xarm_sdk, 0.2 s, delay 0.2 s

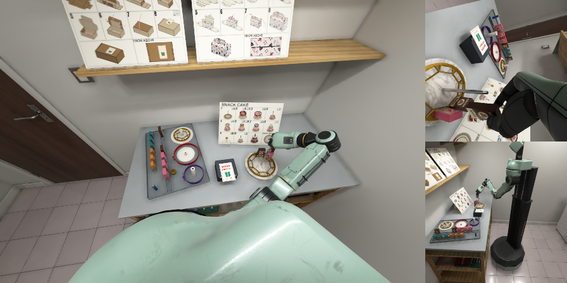R 202 -636 1013, 39 -52 -76, 75 66 -6, 4, tips 20 40 148, 22 73 150, 8 54 76, -14 52 68. Base. Head -43 52. Camera 85 -52 1641, 45 -42 -79, -68 -73 0
arm.set_servo_cartesian([202.0, -635.9, 1013.1, -175.4, 40.1, 134.1])
arm.set_gripper_position(28)
arm.move_thumb(20.5, 40.5, 147.9)
arm.move_index(21.8, 72.8, 149.9)
arm.move_middle(8.2, 54.1, 75.8)
arm.move_ring(-13.7, 52.1, 67.5)
base.move(0.0, 0.0, 0.0)
head.move(-42.9, 51.9)

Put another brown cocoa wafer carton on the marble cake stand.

arm.set_servo_cartesian([152.7, -641.2, 976.1, -175.3, 40.1, 132.9])
arm.set_gripper_position(0)
arm.move_thumb(21.8, 49.2, 145.3)
arm.move_index(23.0, 63.6, 147.3)
arm.move_middle(8.2, 53.3, 76.3)
arm.move_ring(-13.7, 52.2, 67.6)
